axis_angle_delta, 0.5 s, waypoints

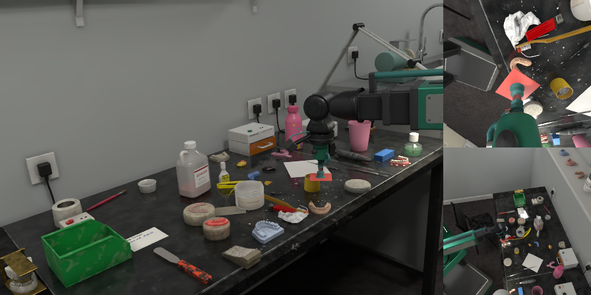R 326 482 99, -1 0 -100, 75 66 0, 0. Camera -683 634 519, 95 10 -30, 8 -99 -8

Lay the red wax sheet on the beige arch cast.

position: 0.0 0.0 -2.0; rotation: -0.10 -0.70 0.70 0.8
